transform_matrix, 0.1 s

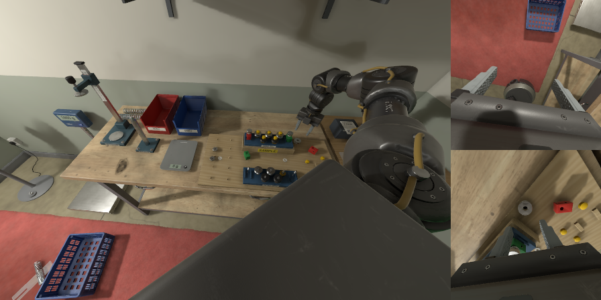R 379 -725 119, 1 1 -100, -96 -29 -1, 54. L 447 758 217, 2 0 -100, 79 -61 1, 110. Base. Head -32 52. Camera 89 -40 702, 54 -33 -78, -54 -84 -1
right matrix: 0.295 -0.956 0.005 0.379 -0.956 -0.295 0.009 -0.725 -0.007 -0.008 -1.000 0.119; gripper: 0.054
left matrix: 0.607 0.794 0.016 0.447 0.794 -0.607 0.003 0.758 0.013 0.011 -1.000 0.217; gripper: 0.110
base: 0.000 0.000 0.000
head: -0.565 0.901

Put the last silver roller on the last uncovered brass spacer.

right matrix: 0.253 -0.967 0.011 0.382 -0.967 -0.253 -0.004 -0.737 0.007 -0.010 -1.000 0.074
left matrix: 0.608 0.794 0.007 0.445 0.794 -0.608 0.004 0.758 0.008 0.003 -1.000 0.213
